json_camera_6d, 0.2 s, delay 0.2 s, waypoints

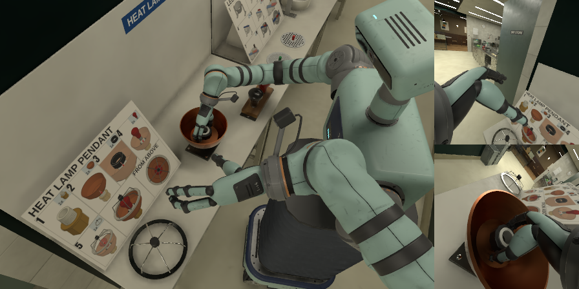R -45 -47 1065, 0 55 84, -52 71 -47, 61, tips 13 2 105, 17 76 105, 4 76 105. L -34 50 472, -68 -14 72, 66 -54 52, 81, tips 13 10 103, 18 -89 104, 3 -89 105. Base. Camera 935, 0 -56 -83
{"right": {"position": [-0.045, -0.047, 1.065], "rotation": [0.856, 0.434, -0.282, -0.518, 0.714, -0.472], "gripper": 0.061, "thumb": [0.013, 0.002, 0.105], "index": [0.017, 0.076, 0.105], "middle": [0.004, 0.076, 0.105]}, "left": {"position": [-0.034, 0.050, 0.472], "rotation": [-0.320, -0.829, -0.458, 0.663, -0.541, 0.517], "gripper": 0.081, "thumb": [0.013, 0.010, 0.103], "index": [0.018, -0.089, 0.104], "middle": [0.003, -0.089, 0.105]}, "base": [0.000, 0.000, 0.000]}

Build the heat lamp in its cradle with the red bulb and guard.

{"right": {"position": [-0.046, -0.048, 1.064], "rotation": [0.949, -0.261, 0.178, 0.316, 0.789, -0.527], "gripper": 0.060, "thumb": [0.013, 0.003, 0.105], "index": [0.018, 0.076, 0.105], "middle": [0.004, 0.076, 0.105]}, "left": {"position": [-0.035, 0.050, 0.473], "rotation": [-0.320, -0.829, -0.459, 0.664, -0.542, 0.516], "gripper": 0.081, "thumb": [0.013, 0.010, 0.103], "index": [0.018, -0.089, 0.104], "middle": [0.003, -0.089, 0.105]}, "base": [0.000, 0.000, 0.001]}
